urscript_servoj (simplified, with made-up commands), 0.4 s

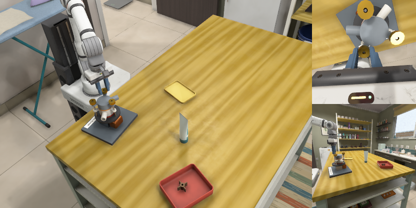R joints 28 -5 111 0 74 165, 386 -171 171, 0 0 -100, -22 -98 0, 26. Torso joints 459. Camera 1236 -738 1025, -49 52 -70, 77 63 -7
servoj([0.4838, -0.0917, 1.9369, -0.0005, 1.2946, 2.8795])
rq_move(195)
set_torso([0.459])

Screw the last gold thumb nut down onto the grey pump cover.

servoj([0.4831, -0.0969, 1.9401, -0.0018, 1.2880, 2.9079])
rq_move(169)
